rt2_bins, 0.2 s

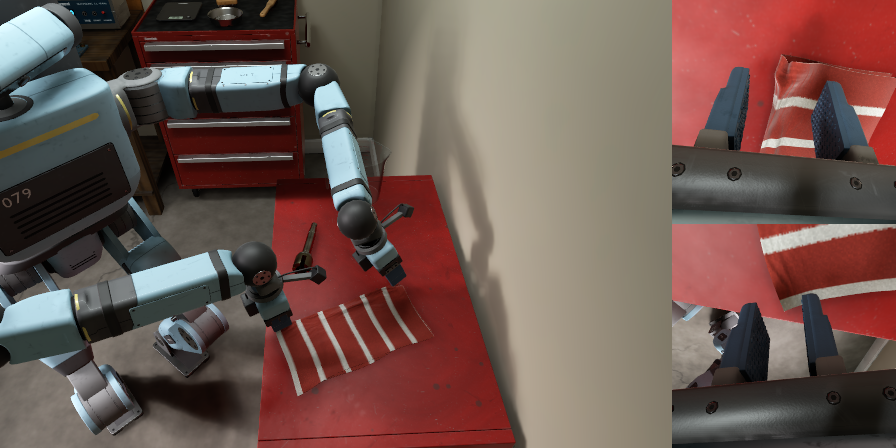R 633 159 60, 7 14 -99, 92 -39 1, 28. L 725 401 65, 29 33 -90, 92 -37 16, 49. Camera 1067 -150 826, -48 53 -70, 74 67 0

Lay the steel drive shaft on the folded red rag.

0 114 122 156 128 128 128 179 108 126 142 118 131 147 93
